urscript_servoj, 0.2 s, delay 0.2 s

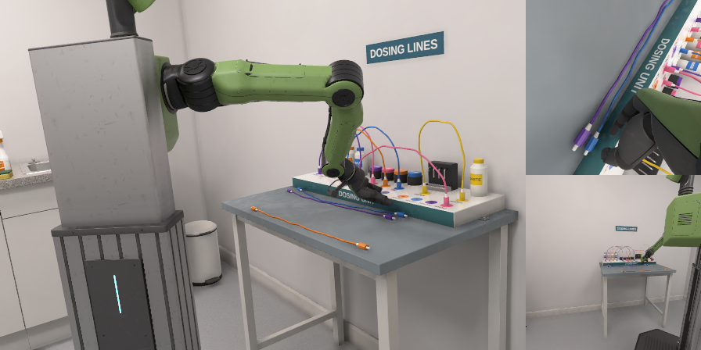R joints -50 88 103 -52 35, 334 -624 847, -9 -87 -48, 92 11 -38, 12, tips 15 28 124, 16 66 125, 6 43 74, -10 40 66. Torso joints 696. Base. Camera -989 -486 1220, 97 17 -19, 15 -98 -9
servoj([-0.8762, 1.5344, 1.8027, -0.9141, 0.6063])
rq_move(224)
set_thumb([0.015, 0.028, 0.124])
set_index([0.016, 0.066, 0.125])
set_middle([0.006, 0.043, 0.074])
set_ring([-0.010, 0.040, 0.066])
set_torso([0.696])
set_base([0.000, 0.000, 0.0000])

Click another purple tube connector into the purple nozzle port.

servoj([-0.8013, 1.4366, 1.7044, -0.7376, 0.4958])
set_index([0.015, 0.066, 0.125])
set_base([0.000, 0.000, 0.0004])
